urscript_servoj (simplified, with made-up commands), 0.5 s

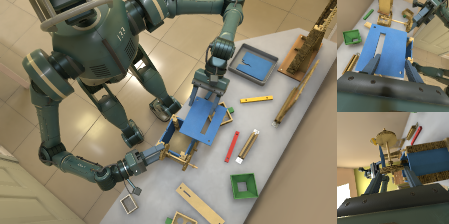R joints 25 37 -24 107 -70 55 27, 462 -70 197, 19 97 -13, 7 -14 -99, 61. L joints 60 59 -47 121 -87 68 -10, 440 133 237, 28 -65 -71, -91 -41 1, 67. Torso joints 334. Base. Camera 678 -85 1045, -34 14 -93, 62 78 -11
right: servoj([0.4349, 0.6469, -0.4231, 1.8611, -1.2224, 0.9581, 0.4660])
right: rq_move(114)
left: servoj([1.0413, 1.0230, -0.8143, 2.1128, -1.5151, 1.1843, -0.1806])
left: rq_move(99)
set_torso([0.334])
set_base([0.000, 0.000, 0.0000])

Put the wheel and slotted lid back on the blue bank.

right: servoj([0.3995, 0.6604, -0.4370, 1.9355, -1.2551, 0.9120, 0.5026])
right: rq_move(129)
left: servoj([1.0712, 1.0299, -0.7909, 2.0854, -1.4696, 1.2198, -0.2010])
left: rq_move(101)
set_base([0.000, 0.000, 0.0001])
